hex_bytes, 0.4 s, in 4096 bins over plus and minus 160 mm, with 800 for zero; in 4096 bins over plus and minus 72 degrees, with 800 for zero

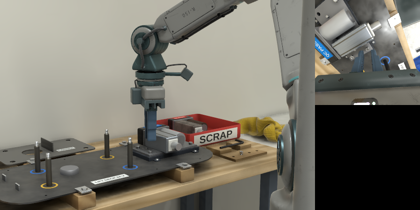R -18 298 1187, 0 100 0, 20 0 -98, 16. Camera 1192, 0 19 98, 100 0 0

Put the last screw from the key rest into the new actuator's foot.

A5A7675C67F47FB3BCDA8
